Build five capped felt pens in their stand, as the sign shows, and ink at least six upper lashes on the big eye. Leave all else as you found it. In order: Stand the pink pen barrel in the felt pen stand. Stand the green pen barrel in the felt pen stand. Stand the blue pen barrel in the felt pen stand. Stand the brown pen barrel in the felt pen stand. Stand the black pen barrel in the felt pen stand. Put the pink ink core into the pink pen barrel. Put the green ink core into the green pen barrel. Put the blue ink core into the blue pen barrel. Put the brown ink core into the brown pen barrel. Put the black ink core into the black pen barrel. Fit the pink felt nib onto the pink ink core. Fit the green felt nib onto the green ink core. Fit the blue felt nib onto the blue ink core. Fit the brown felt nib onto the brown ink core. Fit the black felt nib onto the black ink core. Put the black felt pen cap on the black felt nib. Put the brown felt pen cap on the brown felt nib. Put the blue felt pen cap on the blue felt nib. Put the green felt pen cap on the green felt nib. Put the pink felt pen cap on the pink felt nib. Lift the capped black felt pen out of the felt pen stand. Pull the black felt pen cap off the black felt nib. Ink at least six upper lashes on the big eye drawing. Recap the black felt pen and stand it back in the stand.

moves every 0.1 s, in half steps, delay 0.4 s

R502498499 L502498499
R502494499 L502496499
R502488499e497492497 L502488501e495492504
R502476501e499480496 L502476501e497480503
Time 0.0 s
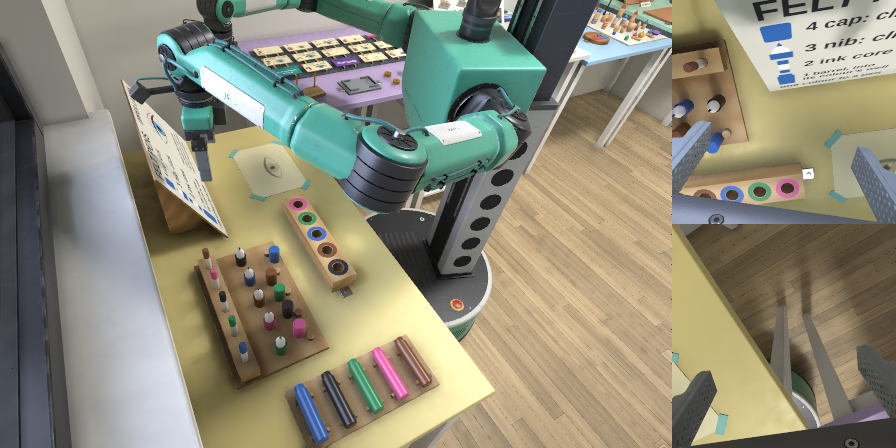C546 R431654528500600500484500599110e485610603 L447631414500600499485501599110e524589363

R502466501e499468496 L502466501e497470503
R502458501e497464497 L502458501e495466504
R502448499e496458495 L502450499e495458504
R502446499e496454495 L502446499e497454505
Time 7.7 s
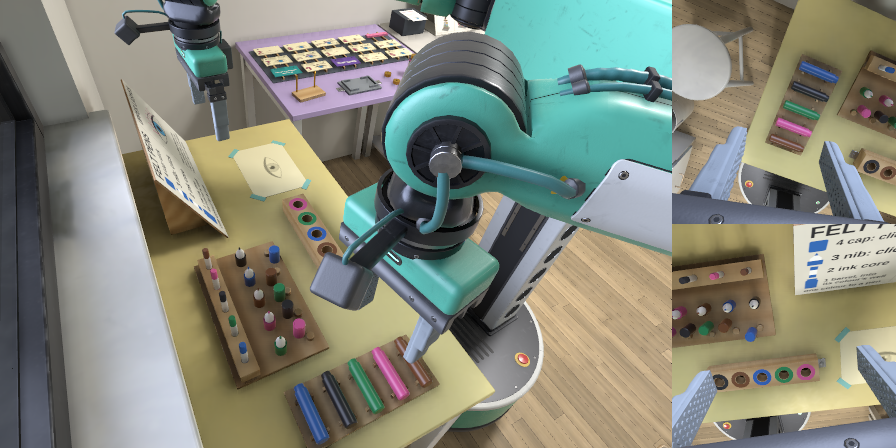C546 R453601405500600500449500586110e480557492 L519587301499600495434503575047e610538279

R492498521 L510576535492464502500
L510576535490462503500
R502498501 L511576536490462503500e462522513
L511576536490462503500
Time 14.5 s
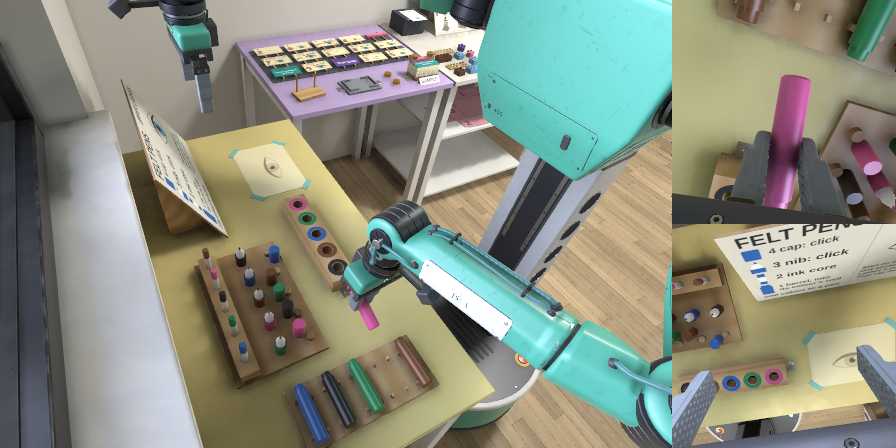C546 R445600422500600500453500588110e483557506 L523663358483598507420491440022e601607291

L465488565527490527500e524570560
L466488562527490527500e523566562
L466488562526490526500e526568574
L466488562526490526500e529572591
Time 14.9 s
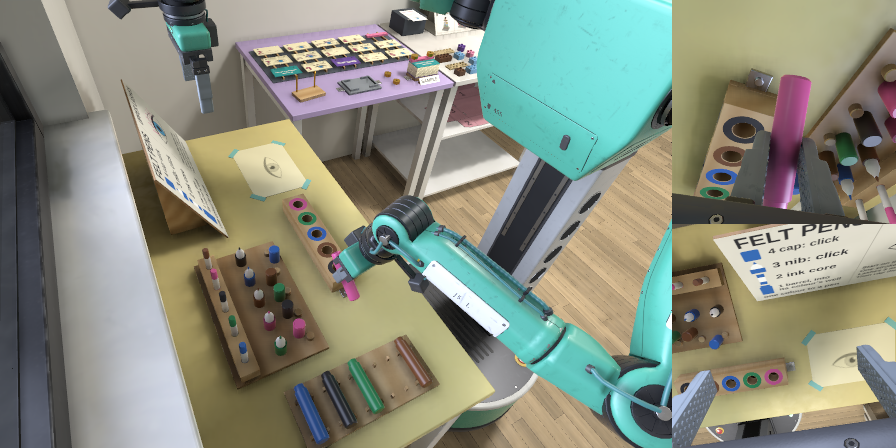C546 R445601422500600500453500588110e483558506 L515661372464590525427490432022e607626302

L466488562526490526500e533572605
L466490562527490527500e535568617
L466490562527490527500e533560624
L468488562526490526500e529548627
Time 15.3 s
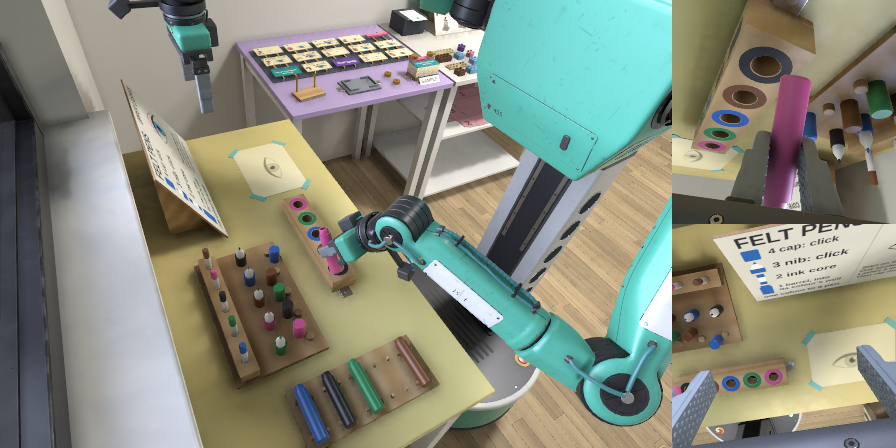C546 R445601422500600500453500588110e483558506 L507658386446575538434491425022e612641316

L470488559526490524500e525536626
L474490547521492521500e519522605
L482494532515494514500e513512580
L492496517509498508500e506504542
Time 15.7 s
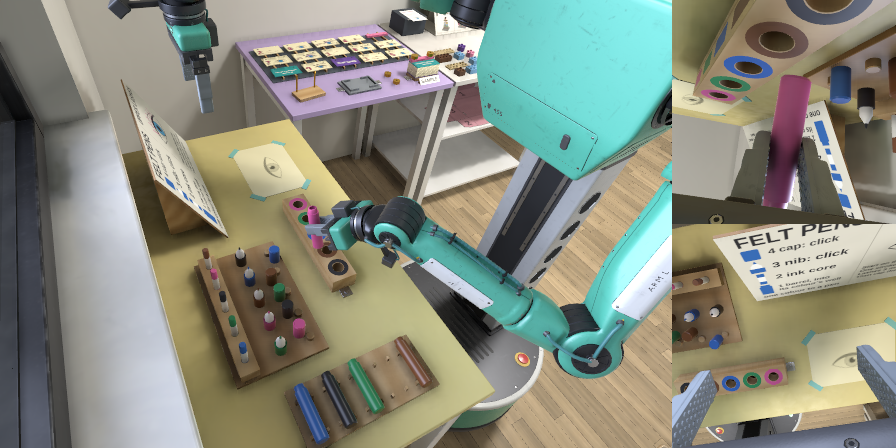C546 R445601422500600500453500588110e483558506 L499656399430554547441495419022e619656340

hold
hold
hold
L499500523
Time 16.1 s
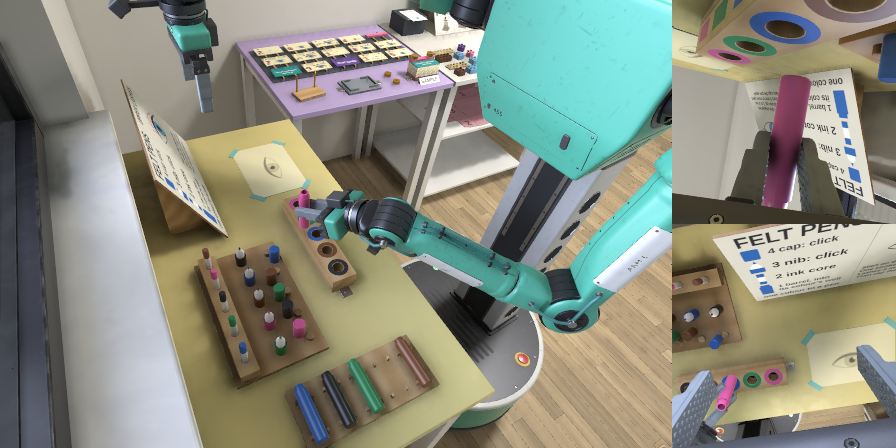C546 R445600422500600500453500588110e483558506 L493655409421536550447500415022e624661363

L493502548
L490504572
L487506583e482494558
L489508570e481494533
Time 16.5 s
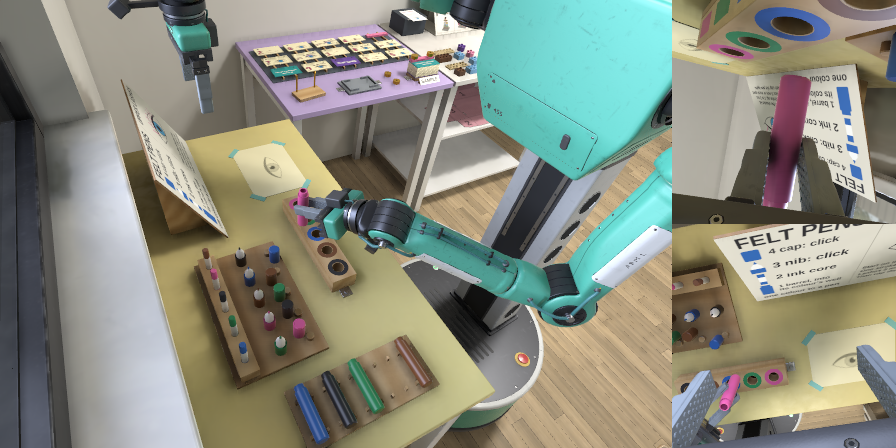C546 R445601421500600500453500588110e483558506 L492655410421534550447500415022e624661365

L495510547e483496505
L499516523501500502500e489498493
L500520508e496500493
L502526501
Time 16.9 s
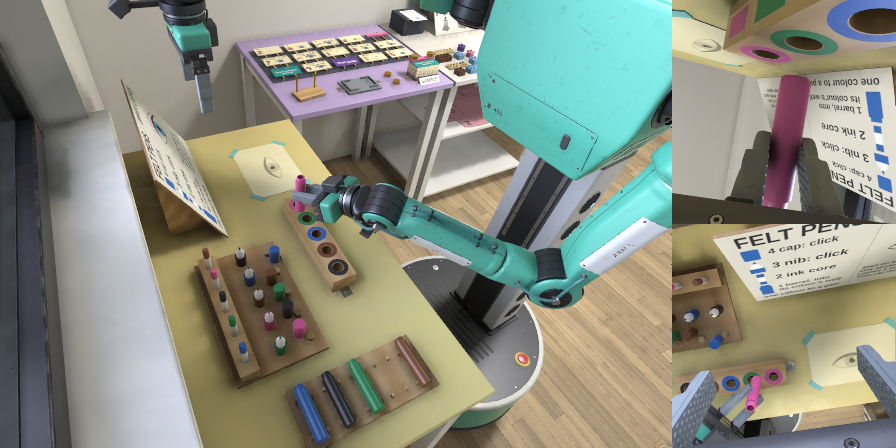C546 R445601422500600500453500588110e483558506 L490656424421534550447500415022e622660375

L502530499e504500505
L504534499
L504534499
L504524499
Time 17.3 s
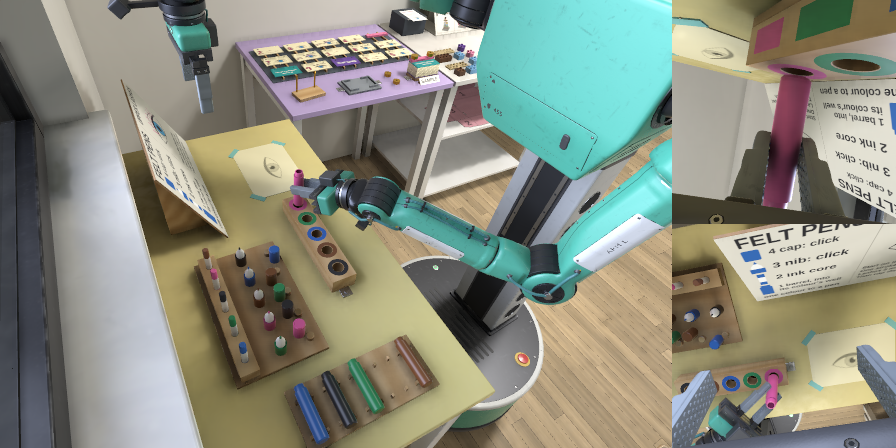C546 R445601421500600500453500588110e483558506 L488660431420534550447500415022e620660376

hold
hold
hold
L502498499500500500500
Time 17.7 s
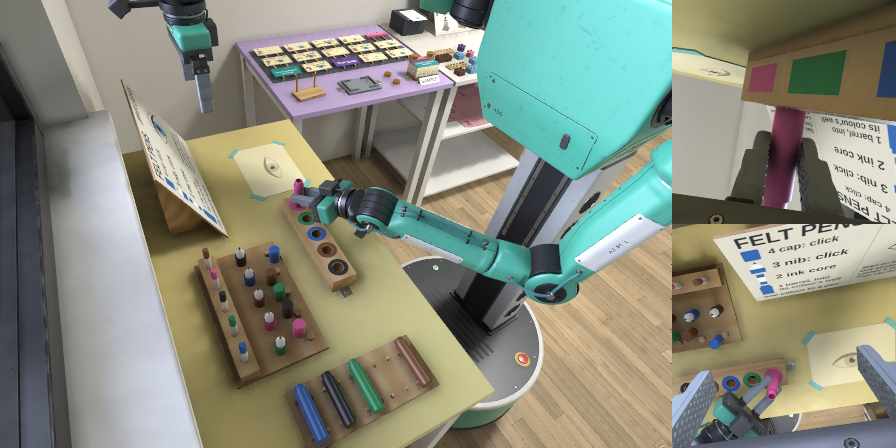C546 R445601422500600500453500588110e483558506 L488667431420534550447500415022e621660376

hold
hold
hold
L502498499500500500518
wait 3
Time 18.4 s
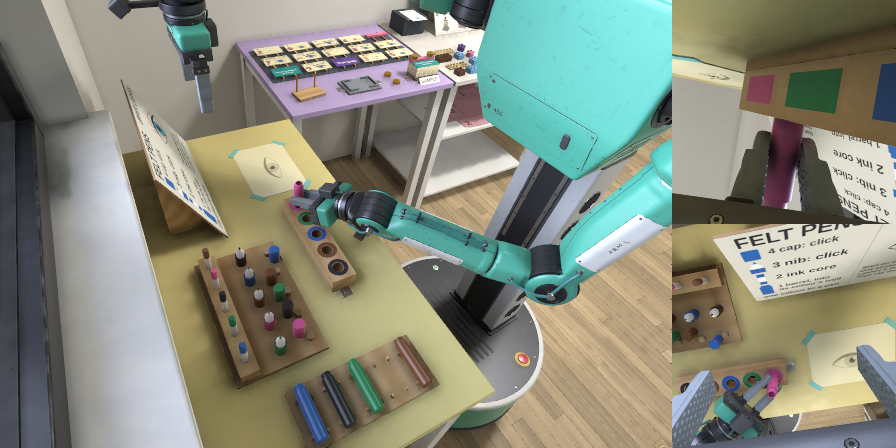C546 R445601422500600500453500588110e483558506 L488668431420533550447500415022e621660376

L511494495
L530488483
L550484464497502497500e546508501
L561480440489504491500
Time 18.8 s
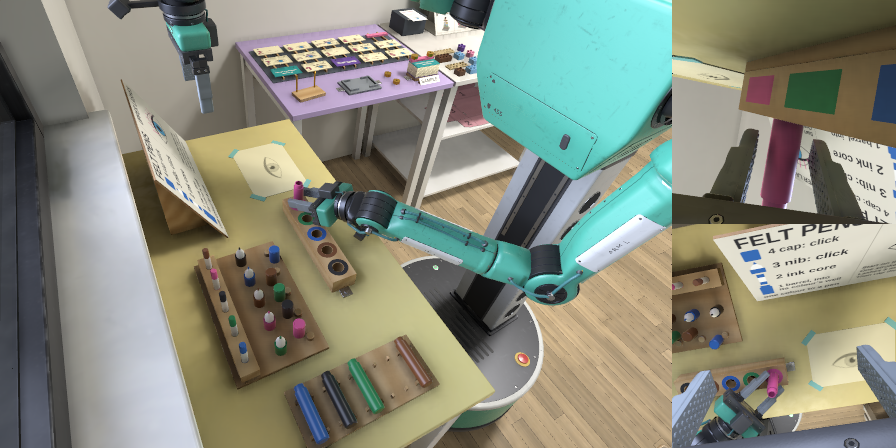C546 R445601422500600500453500588110e483558506 L488668431420533550447500415040e621660376

L559486426483506484500
L542496423477508478500
L525504424474510474500
L518508426471510473500e462492436
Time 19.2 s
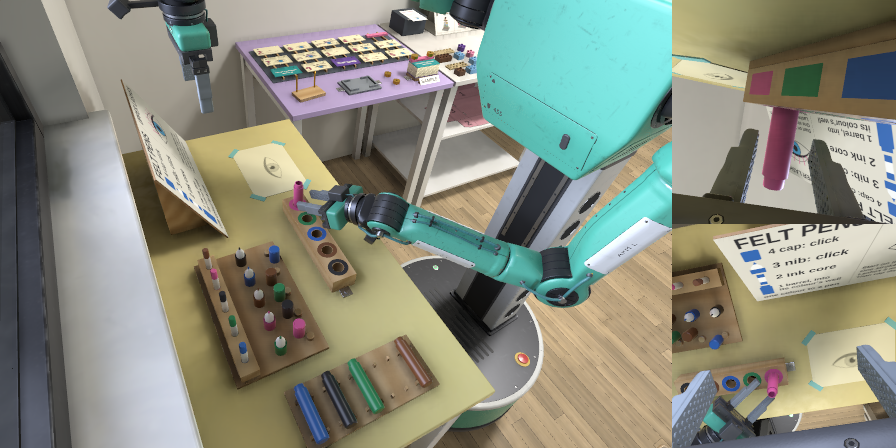C546 R445600421500600500453500588110e483557506 L496666425421536550446499416040e627662376

L518510426471510473500e459488433
L520508427472510475500e458486437
L520506425472510475500e459482439
L520506427474510474500e458480444
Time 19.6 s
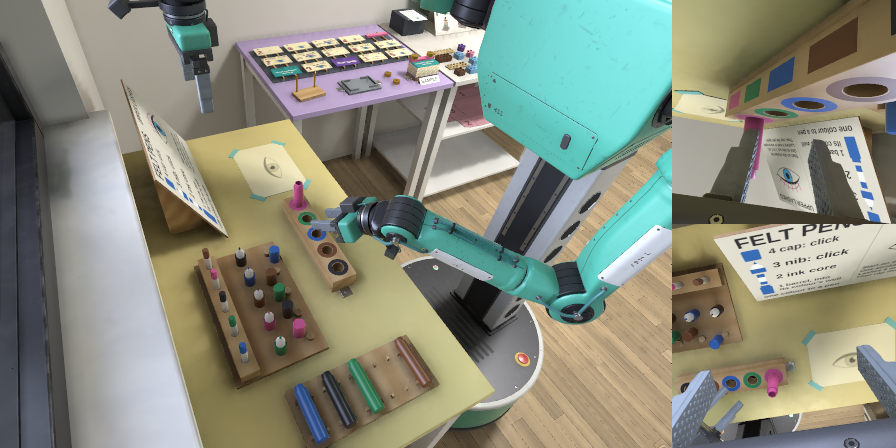C546 R445601422500600500453500588110e483557506 L504666409432557547440494420040e630662367

L520506425473510473500e457476446
L520506427471510473500e457474448
L520506425471510473500e459472447
L520506425474510474500
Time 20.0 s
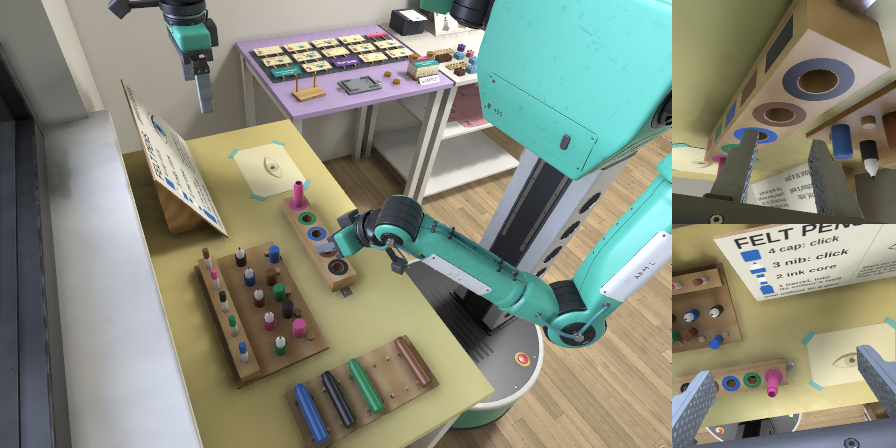C546 R445600422500600500453500588110e483558506 L507667393448577537433490426040e622659353

L521504423472510475500
L521502425472510475500e467468451
L521502425471510473500e464460442
L521502423471510473500e467458445
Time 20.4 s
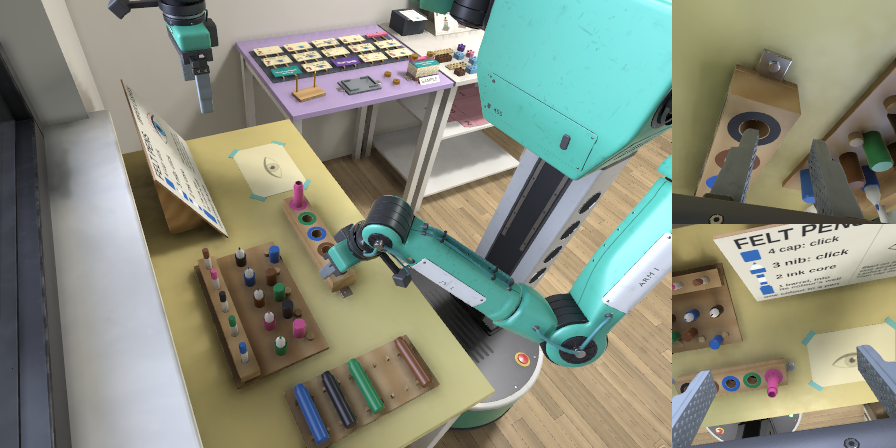C546 R445601422500600500453500588110e483557506 L511669377467592522426489434040e614654341

L521502423474508474500e470464457
L521500423474508474500
L521498425474510474500
L521498423471510473500
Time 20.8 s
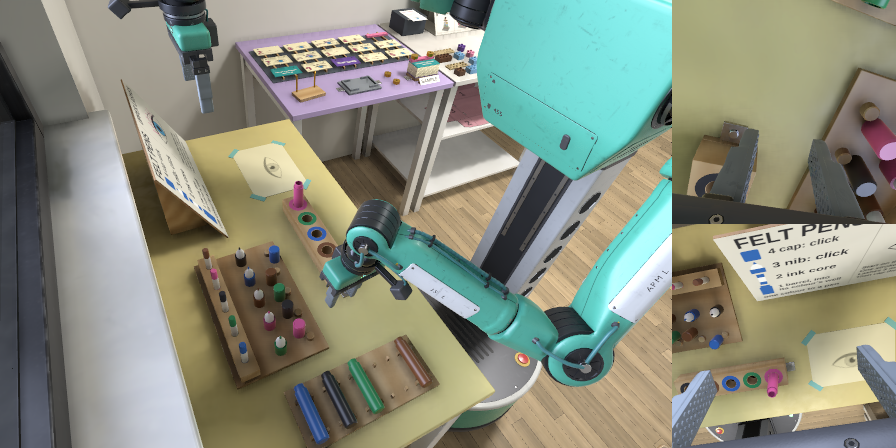C546 R445601422500600500453500588110e483558506 L515670361486599503419491442040e607647330

L519500432474510476500e477458459
L513498446480508483500e478452452
L509498462486504489500e482458461
L508498483494502493500
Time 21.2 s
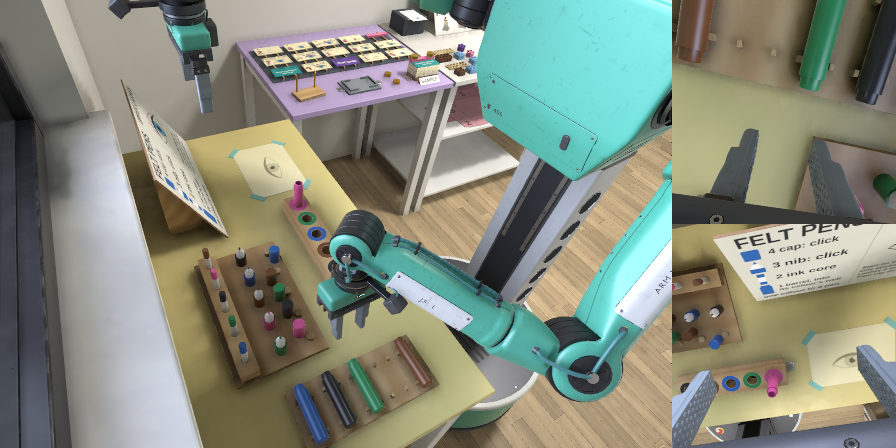C546 R445601422500600500453500588110e483558506 L519671344505598484414496449040e602640322

L505498496
hold
hold
L510506485501498502500
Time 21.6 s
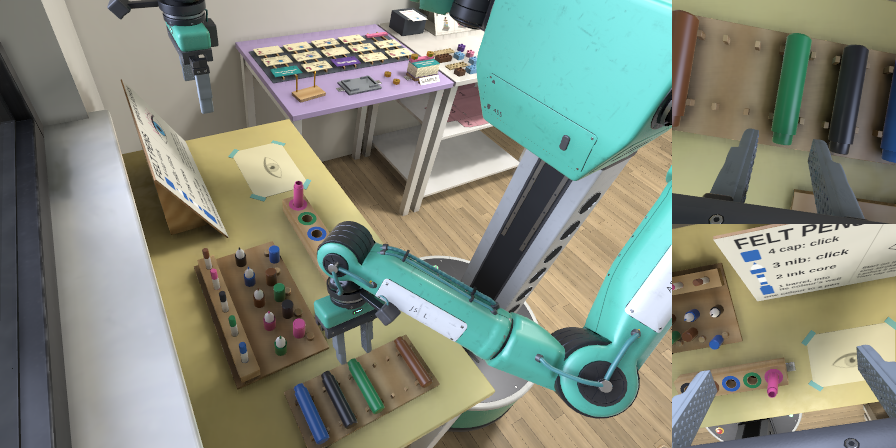C546 R445600421500600500453500588110e483558506 L522671334516594470412500453040e598631313

L516514470
L521524465
L519532467
L516534476
L510530485
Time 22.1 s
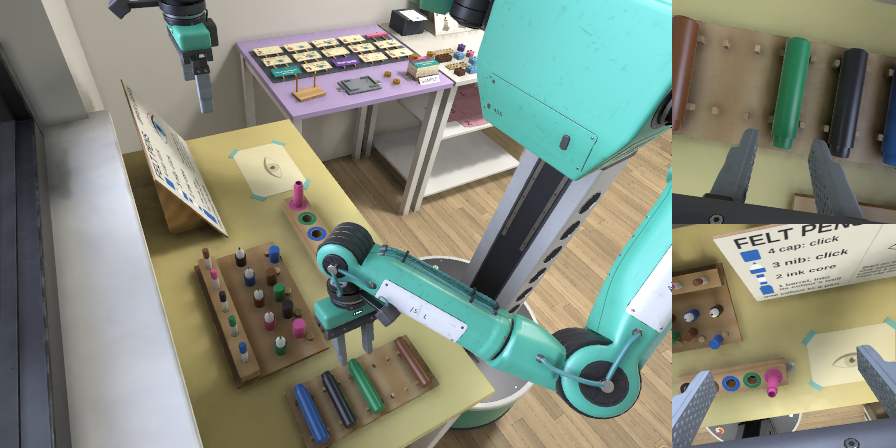C546 R445601422500600500453500588110e483558506 L522671333516594470412500453040e599631312

L506518492500498500500
hold
hold
L502498501500500500460
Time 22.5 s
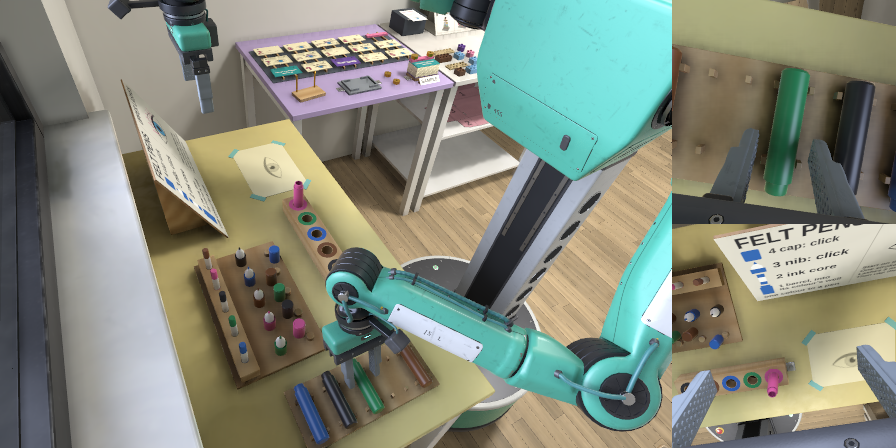C546 R445600421500600500453500588110e483558506 L526678326516594470412500453040e604632309

hold
hold
hold
L502496499
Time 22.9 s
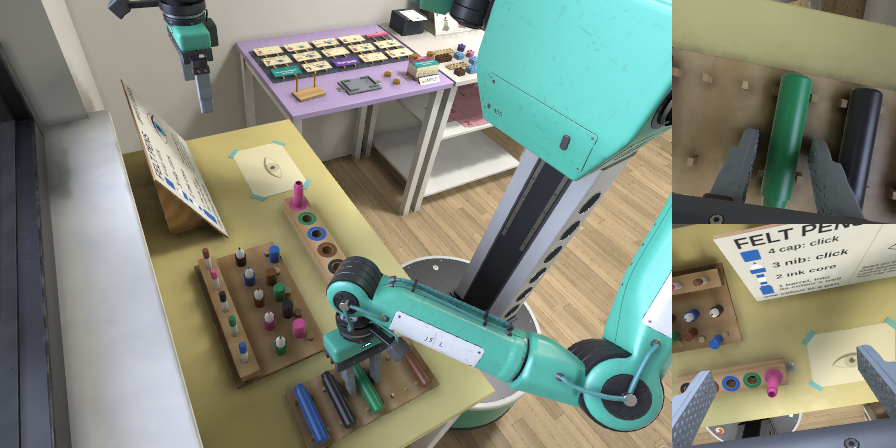C546 R445601422500600500453500588110e483558506 L526680325516594470412500452040e605633309

L502474501e493488492
L500448506503500503500
L491440526512496511500
L484444544520492519500
L481460556523492522500
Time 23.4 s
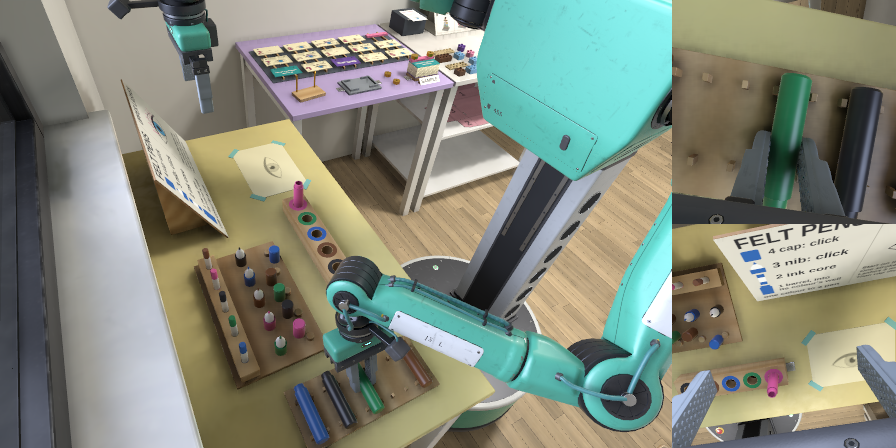C546 R445601422500600500453500588110e483558506 L526680325517594470412500452022e605633309

L478476561526492524500
L479482563528490525500e512522519
L478482561527490527500
L478484561527490527500
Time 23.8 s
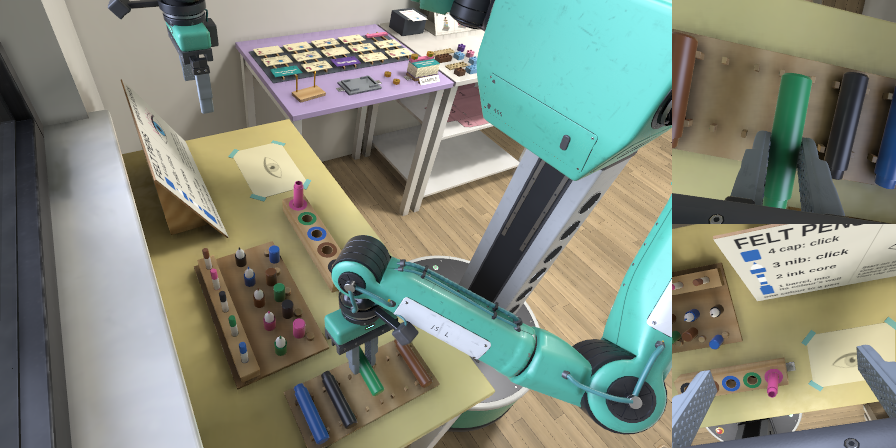C546 R445601422500600500453500588110e483558506 L524669330510597478414497450022e605632309

L476484561526490526500
L476484561526490526500
L478486559526492526500
L478486561529492527500e521528529
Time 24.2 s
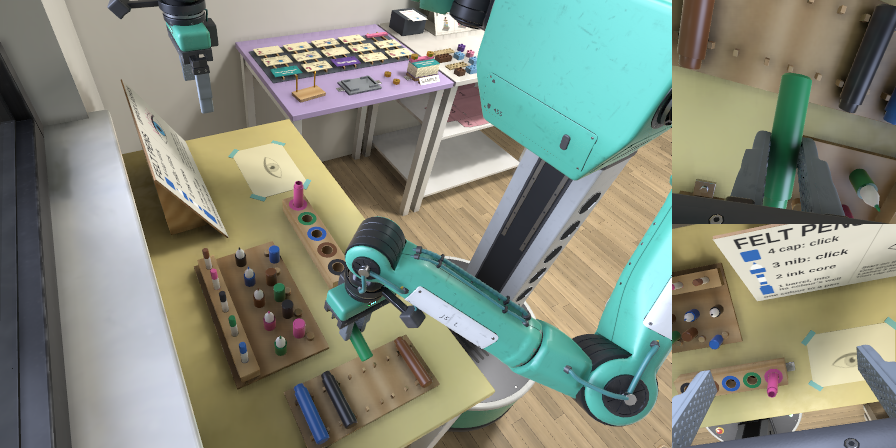C546 R445601422500600500453500588110e483557506 L519664343492600498418492443022e607637313

L480486558528490525500
L479488556526490526500
L477488557526490526500
L480488558526490526500
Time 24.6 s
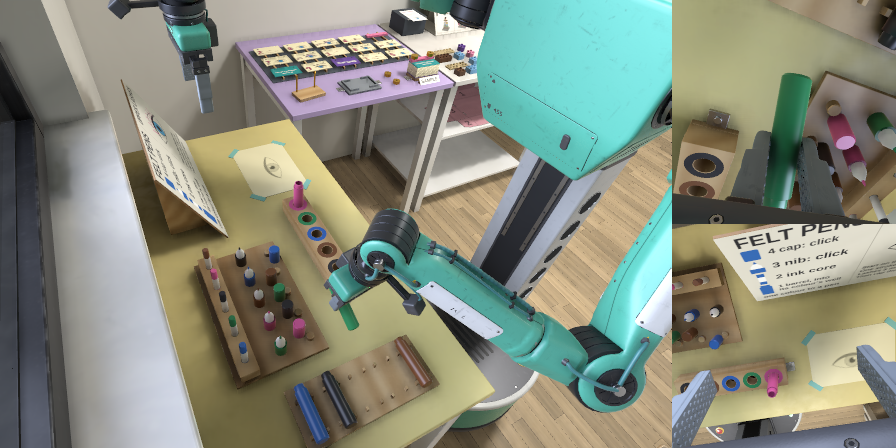C546 R445601422500600500453500588110e483557506 L514661357473595516424490436022e611643320

L480488558527490527500
L480488558527492527500
L481488554526492526500e527524548
L481488556526490526500e527522550
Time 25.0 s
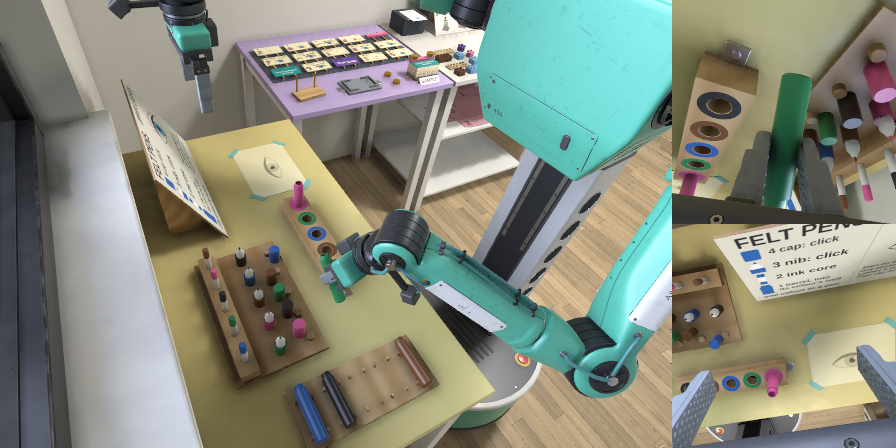C546 R445601422500600500453500588110e483558506 L509659369455583532431490428022e616650328

L481490556526490526500e527520555
L481490556526490526500e524520560
L482490551526492524500e521516556
L485492542521494521500e515512544
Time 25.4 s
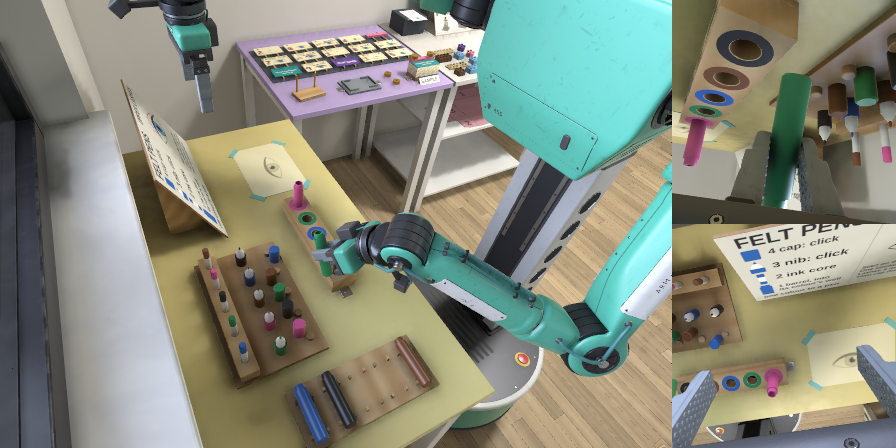C546 R445600422500600500453500588110e483558506 L504657382438565544438493422022e623656339

L490492530515494514500e511506530
L498496515509496508500
hold
hold
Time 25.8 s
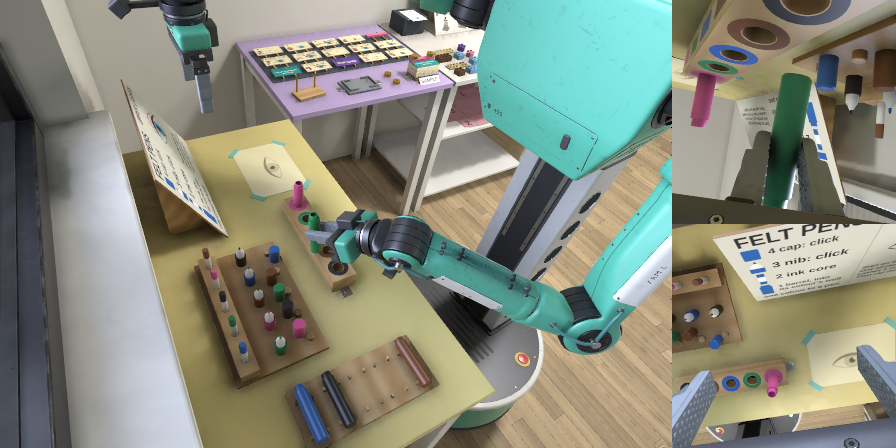C546 R445601422500600500453500588110e483558506 L499655394425543550444498417022e628660352

hold
L499500523
L496502549
L493504573
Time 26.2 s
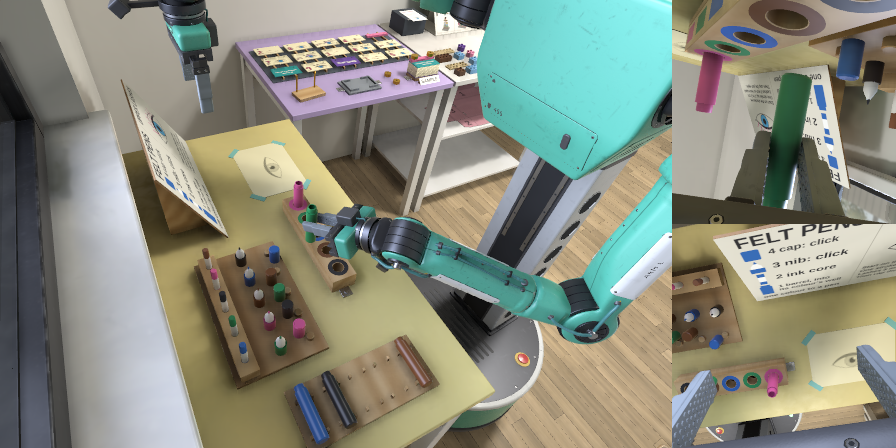C546 R445601422500600500453500588110e483557506 L498654398420534550447500415022e630661356

L491508582
L494510573502500499500e486500552
L496510551e491500532
L499514525
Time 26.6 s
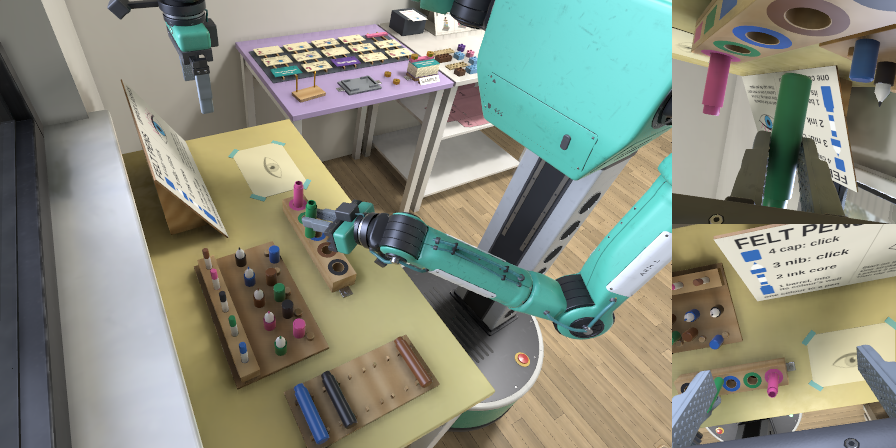C546 R445601421500600500453500588110e483557506 L497655403421534550447500415022e629662360

L502522508
L504526501
L504530499
L502536499
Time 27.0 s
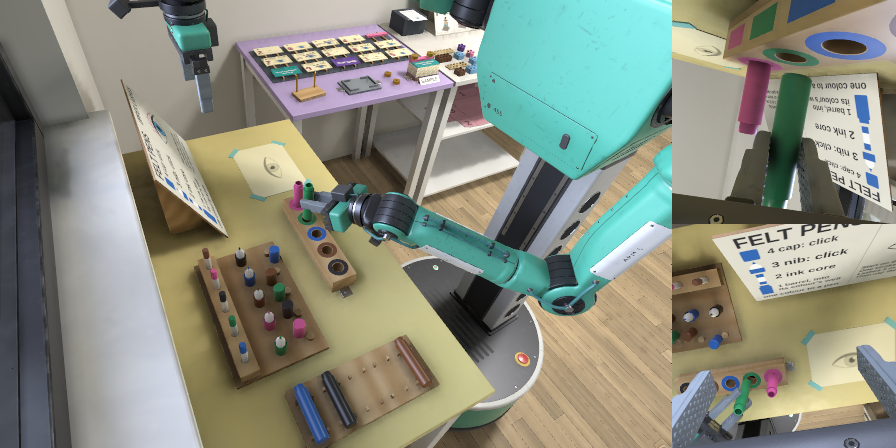C546 R445601422500600500453500588110e483558506 L495657418421534550447501415022e627662371

L502536499
L502522499
hold
hold
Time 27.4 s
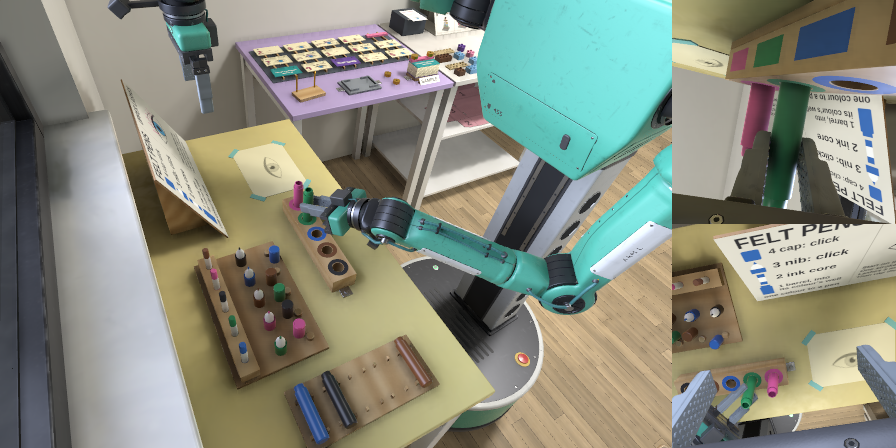C546 R445600422500600500453500588110e483558506 L495663419421534550447501415022e628662372

hold
L502498499500500500500
hold
hold
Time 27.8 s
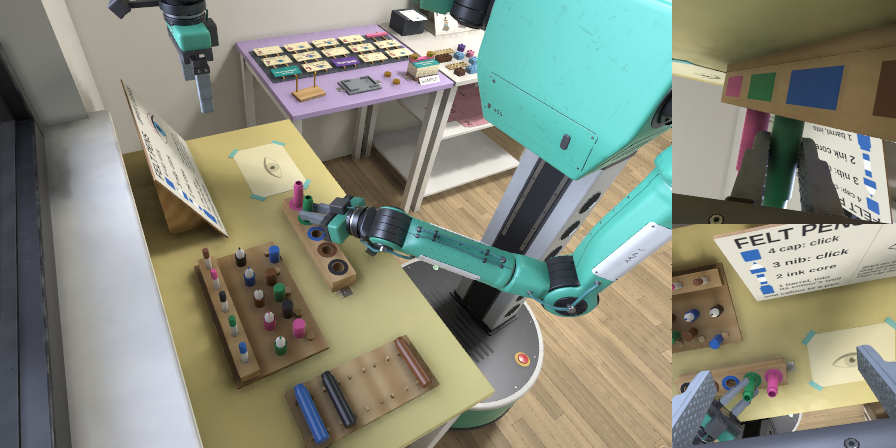C546 R445600422500600500453500588110e483558506 L495668419420533551447501415022e629662371

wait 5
L502498499500500500518
hold
hold
hold
L508496498
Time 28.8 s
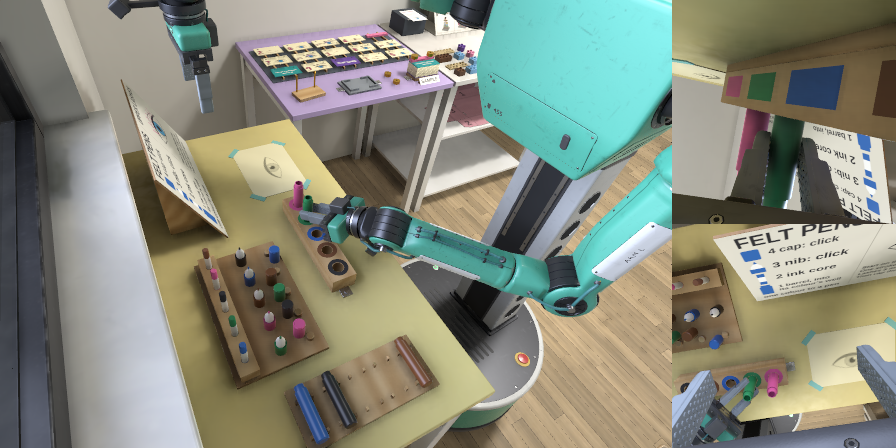C546 R445601422500600500453500588110e483558506 L495668419421533551447501415022e629662371

L527490486
L547482467498500499500
L554474442491504492500
L547474426483506484500e511498438
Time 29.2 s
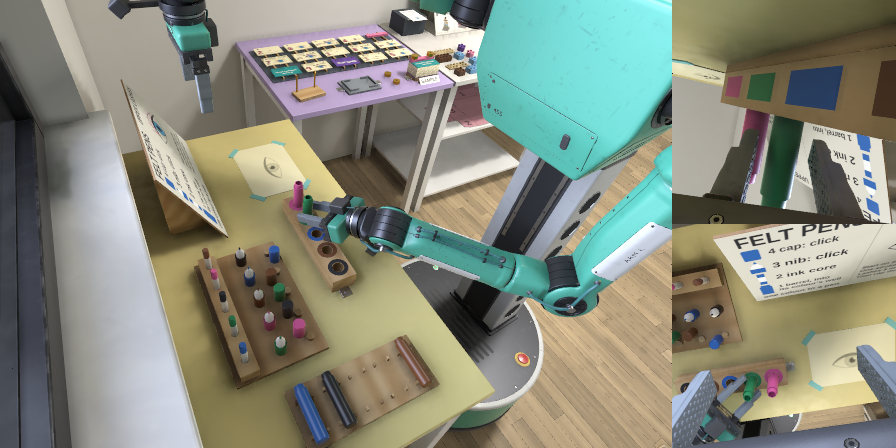C546 R445601422500600500453500588110e483558506 L495668419421534551447501415040e629662371

L524480420477508480500e477492430
L502488424474510476500
L493492427472510475500
L493492427471510473500
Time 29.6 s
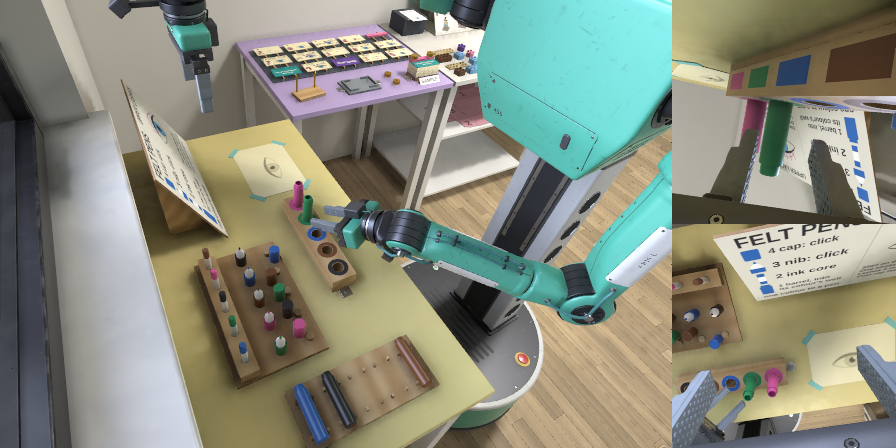C546 R445600422500600500453500588110e483558506 L504664410423539550445499416040e636663367

L497494426473510473500
L496494424472510475500e434466432
L495498426472510475500
L495502426474510474500
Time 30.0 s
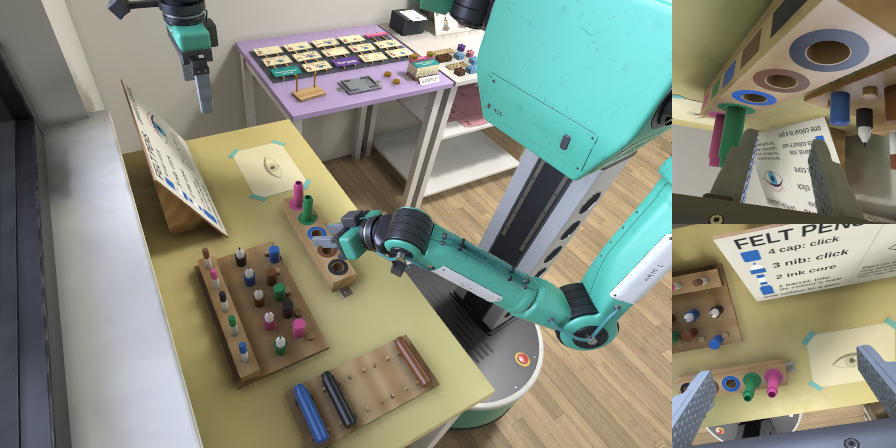C546 R444601422500600500453500588110e483558506 L505662394435561545439493421040e628661353

L497502426473510473500
L496504424471510473500
L496506424472510475500
L498510423472510475500
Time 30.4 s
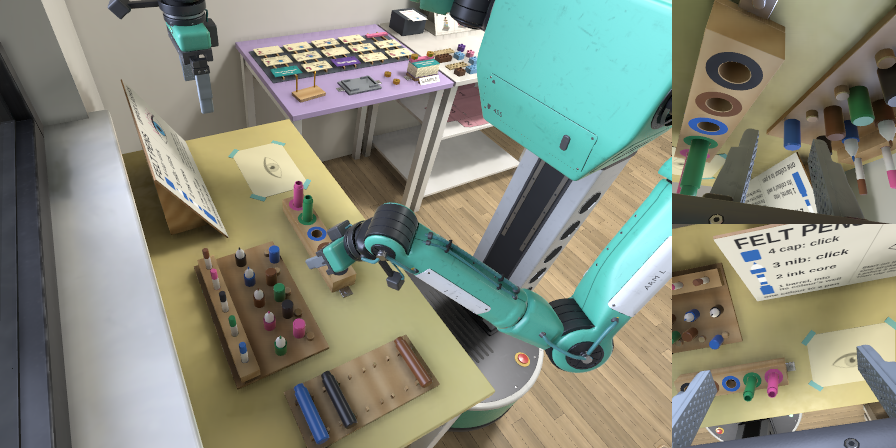C546 R445601421500600500453500588110e483558506 L503661378452581534432490427040e615654339

L498510423472510475500e453452462
L496510424472510475500e454450464
L497510426472510475500
L497512426472510475500
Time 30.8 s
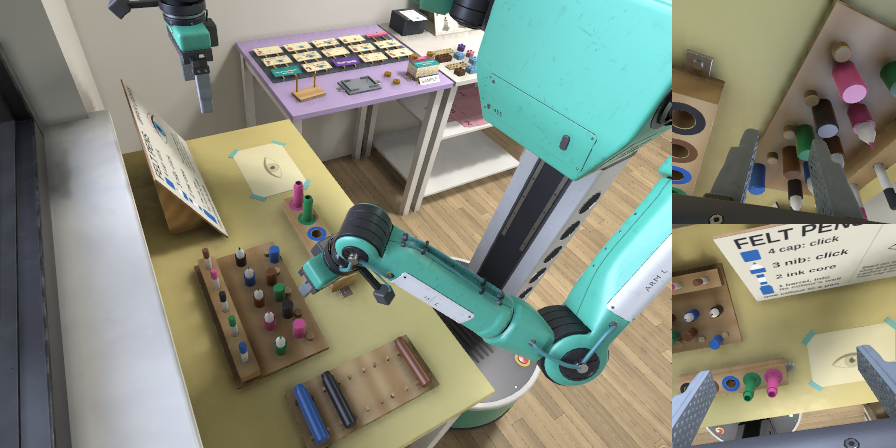C546 R445601422500600500453500588110e483558506 L502663362471594519425490435040e603645330

L496512424474510474500
L496512424472510475500
L496512424472510475500
L497512428474510476500
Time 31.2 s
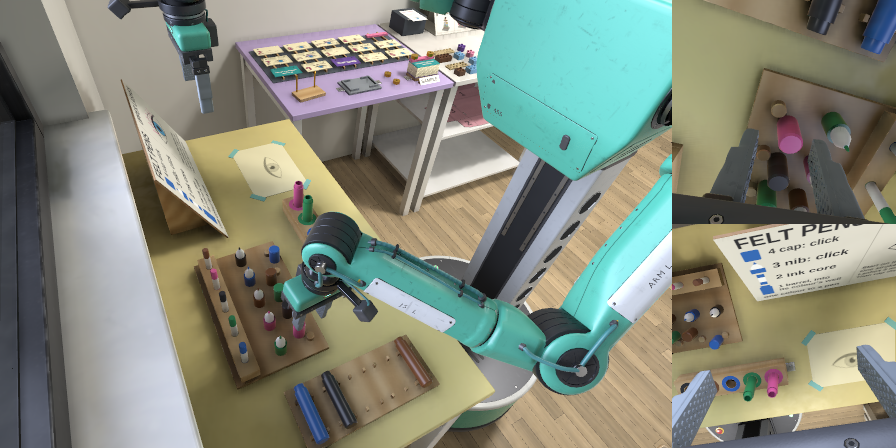C546 R445601422500600500453500588110e483558506 L500666345490600500418492443040e594636322

L499510442480508481500
L501506460486506488500
L500500479492502494500
hold
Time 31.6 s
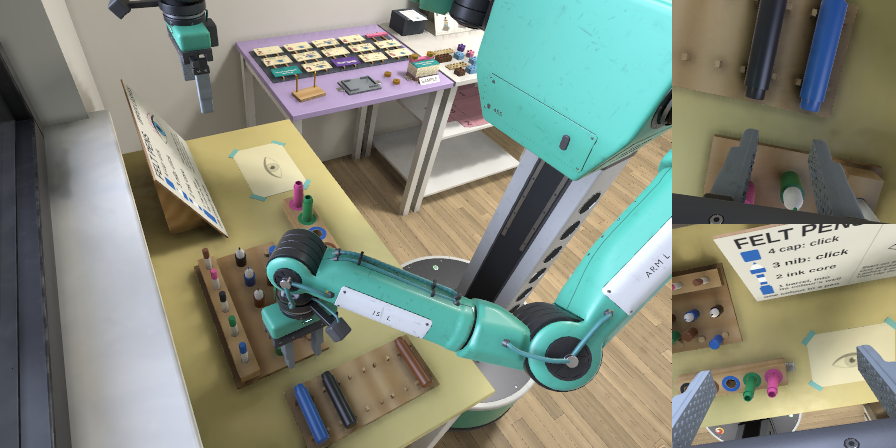C546 R445601422500600500453500588110e483558506 L499669329509597479413497450040e586627319

hold
hold
hold
L505500496
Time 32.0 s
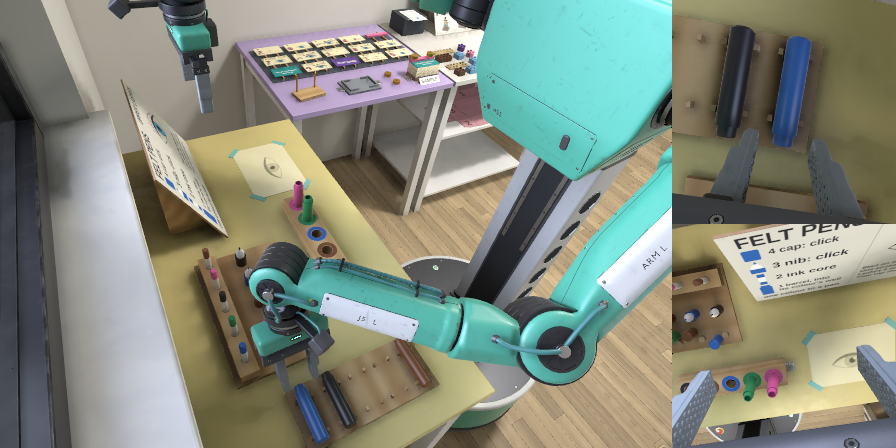C546 R445601422500600500453500588110e483558506 L498670322516594470412501453040e581622319

L510508485
L517516472e512498484
L521524465
L519530467
L516534476
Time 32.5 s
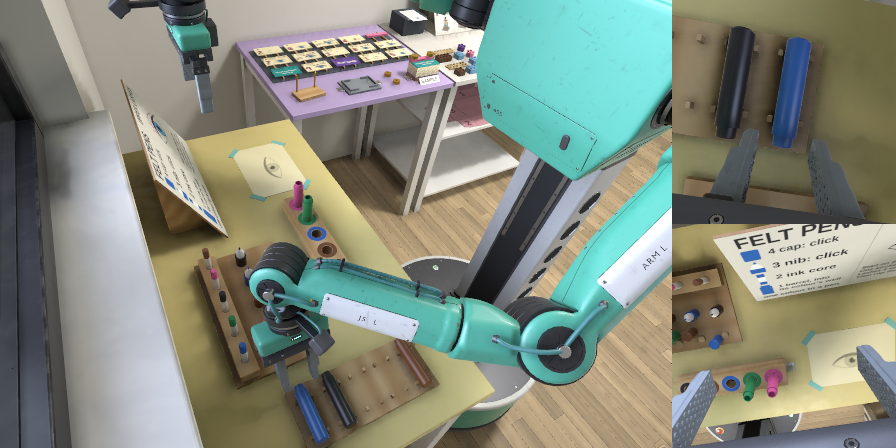C546 R445601422500600500453500588110e483558506 L499671321516594470412500453040e582622319

L510528485
L507516494
L504506499
L502500499
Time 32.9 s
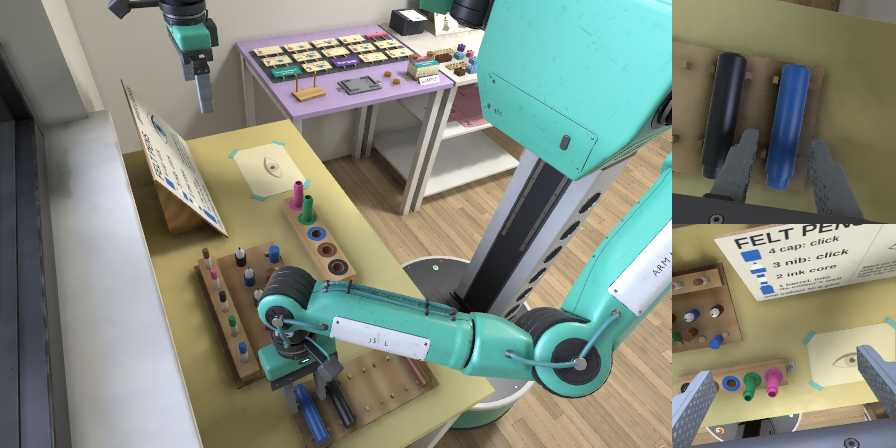C546 R445600421500600500453500588110e483557506 L502677314516594470412500453040e585623316

hold
L502498499500500500460
hold
hold
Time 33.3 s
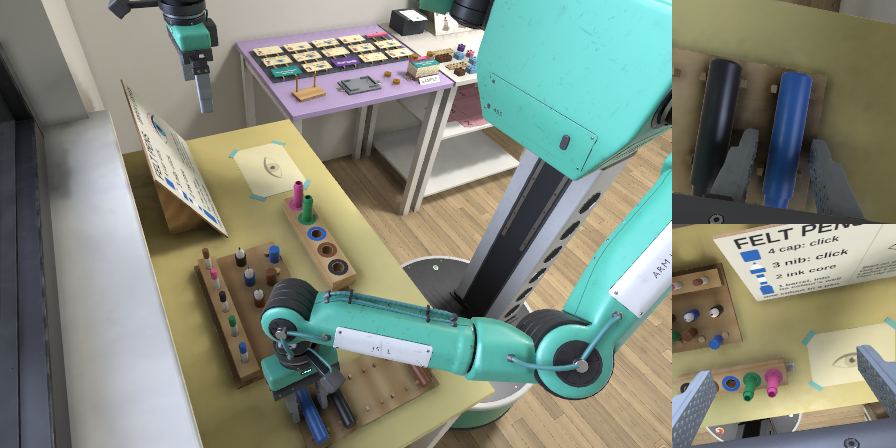C546 R445601422500600500453500588110e483557506 L503680313516594470412500453040e587625316

hold
L502484501
L502458501501500502500
L502442514506498507500
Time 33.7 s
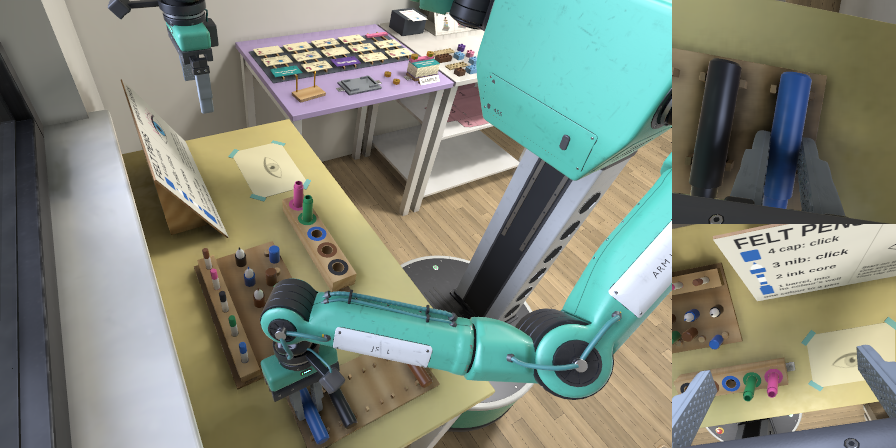C546 R445601422500600500453500588110e483557506 L503680313516594470412501453022e587624316

L503440537517494516500
L503454553523492522500e522514491
L503470558526490524500
L504480562528490523500
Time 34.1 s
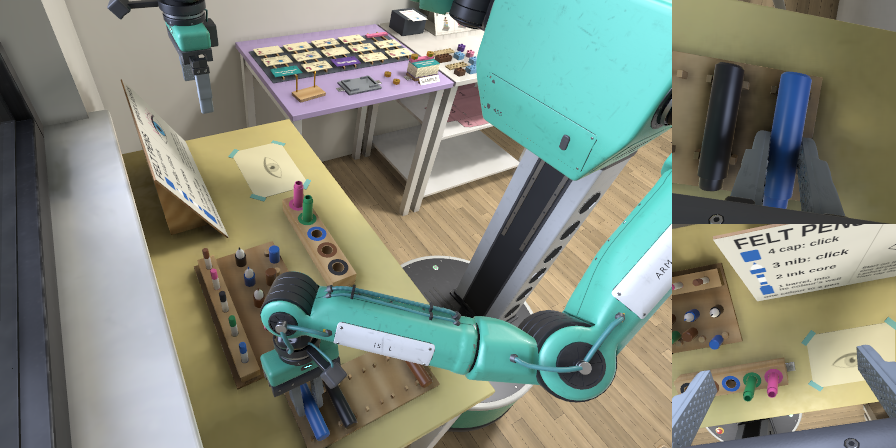C546 R445601422500600500453500588110e483557506 L503675313515594471412500453022e587624315

L504484562528490523500
L501484560526490526500
L501484560526490526500
L501484560526490526500
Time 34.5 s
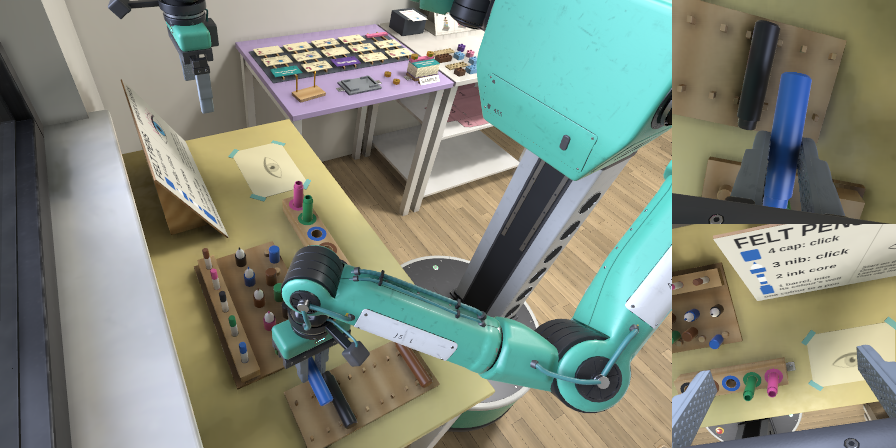C546 R445600422500600500453500588110e483558506 L503666325501599488415494447022e592627313

L502486562528490525500
L502486562528492525500e536536523
L503486560526492526500e538534524
L503488560526490526500
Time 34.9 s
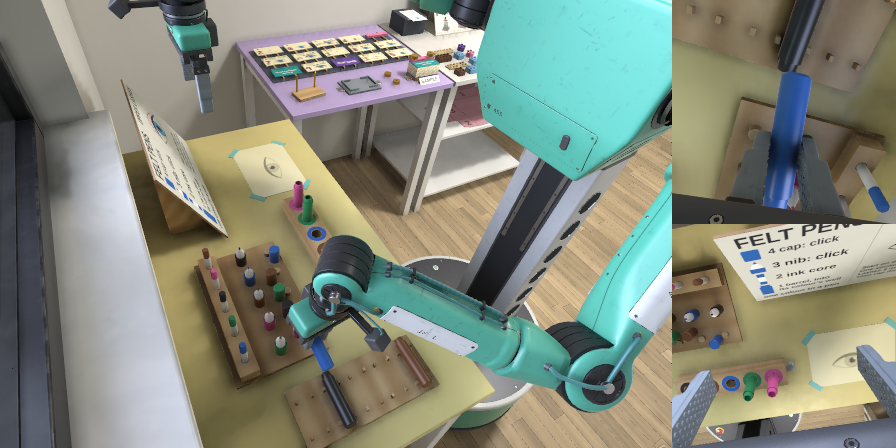C546 R445600422500600500453500588110e483558506 L503663338483598507421491440022e600635316

L501488560526490526500
L501488558526490526500
L503490558528490525500
L503490558528490525500
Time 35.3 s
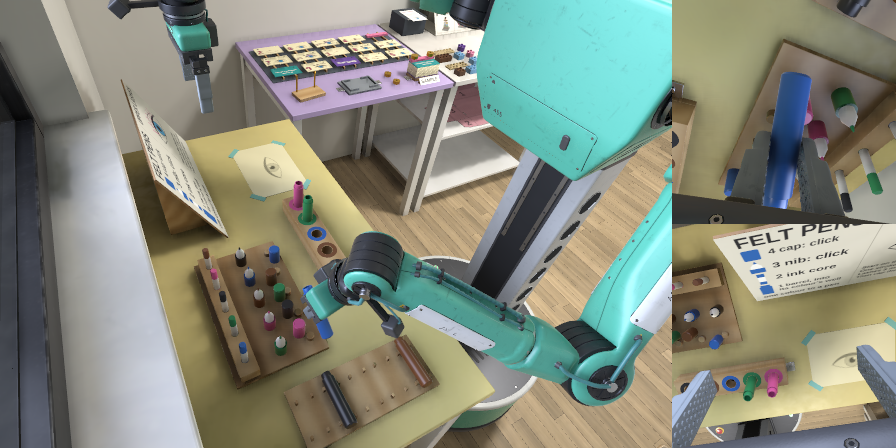C546 R445600422500600500453500588110e483558506 L503660351464590525427489432022e608643322

L502488556526490526500
L504488557526490526500
L504490557526492526500
L504490555526492526500e545522553
